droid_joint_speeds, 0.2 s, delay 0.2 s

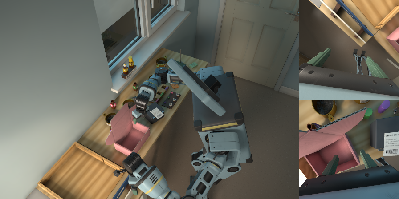R joints 97 26 -76 102 71 -101 114, 497 -104 998, 18 -7 -98, -67 -74 -7, 66. L joints 103 63 -62 101 -88 113 -142, 459 384 1115, 0 0 -100, 0 -100 0, 110. Torso joints 467. Base. Camera 291 927 2362, 8 -66 -75, -100 -6 -6

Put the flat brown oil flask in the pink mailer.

[-0.14, 0.68, 0.17, 0.42, 0.07, -0.02, 0.24, 0.40, 0.00, 0.00, 0.00, 0.00, 0.00, 0.00, 0.00, 0.00, 0.000, 0.000, 0.000, 0.00]
